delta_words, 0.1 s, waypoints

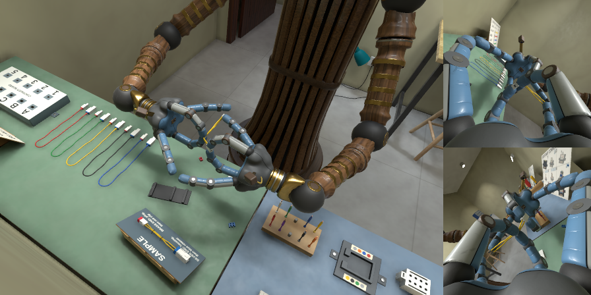R -12 556 492, 86 0 -51, 0 100 0, 0, tips 0 -8 162, 137 0 165, -1 9 162, -137 0 164. L -5 557 460, -89 -9 45, 7 -100 -6, 10, tips 0 14 162, 115 0 177, 1 -16 162, -116 0 177. Base. Camera 1577, 4 77 63, 100 -6 0

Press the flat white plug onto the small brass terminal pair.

R right 5 down 1 near 5 tipaway 0 open 1t500503498i503500497m501495497r500500500 L left 5 away 8 tipaway 0 close 10t500486489i501500500m499522482r499500499 B500500500
